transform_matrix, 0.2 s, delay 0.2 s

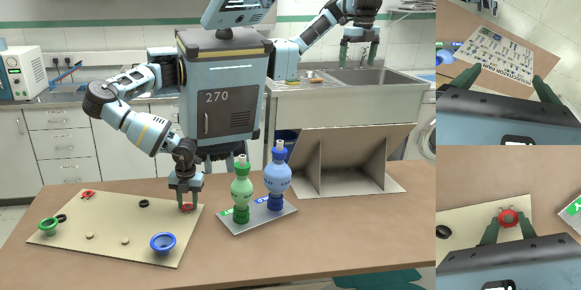R 387 -253 26, 0 0 -100, 48 88 0, 41. L 340 391 460, 0 0 -100, 0 100 0, 110. Base. Camera 1298 -424 700, -86 27 -43, 30 95 -1
right matrix: -0.879 0.476 0.000 0.387 0.476 0.879 -0.001 -0.253 -0.001 -0.001 -1.000 0.026; gripper: 0.041
left matrix: -1.000 0.000 -0.002 0.340 0.000 1.000 0.001 0.391 0.002 0.001 -1.000 0.460; gripper: 0.110
base: 0.000 0.000 0.000

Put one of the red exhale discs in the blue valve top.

right matrix: -0.888 0.460 0.018 0.391 0.460 0.888 -0.007 -0.237 -0.020 0.002 -1.000 0.068; gripper: 0.038
